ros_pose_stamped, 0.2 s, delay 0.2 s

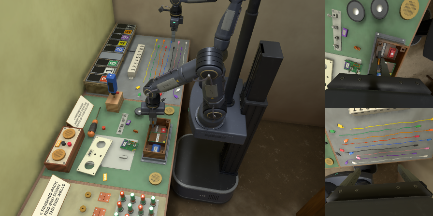R 323 -307 1092, 0 0 -100, 0 -100 0, 110. L 347 256 921, 0 1 -100, -99 -16 0, 9. Base. Camera 177 1069 1890, 10 -68 -72, -99 -17 2
right_pose: {position: {x: 0.3227, y: -0.3066, z: 1.0924}, orientation: {x: -1.000, y: 0.000, z: 0.001, w: 0.000}}
right_gripper: {position: 0.1100}
left_pose: {position: {x: 0.3467, y: 0.2561, z: 0.9205}, orientation: {x: -0.761, y: 0.648, z: 0.001, w: 0.003}}
left_gripper: {position: 0.0087}
base: {forward: 0.0000, left: 0.0000, turn_left: 0.000}

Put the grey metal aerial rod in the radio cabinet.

right_pose: {position: {x: 0.3229, y: -0.3065, z: 1.0924}, orientation: {x: -1.000, y: 0.000, z: 0.001, w: 0.001}}
left_pose: {position: {x: 0.3329, y: 0.2389, z: 0.9156}, orientation: {x: -0.717, y: 0.697, z: -0.001, w: 0.001}}
left_gripper: {position: 0.0000}
base: {forward: -0.0001, left: 0.0001, turn_left: 0.000}
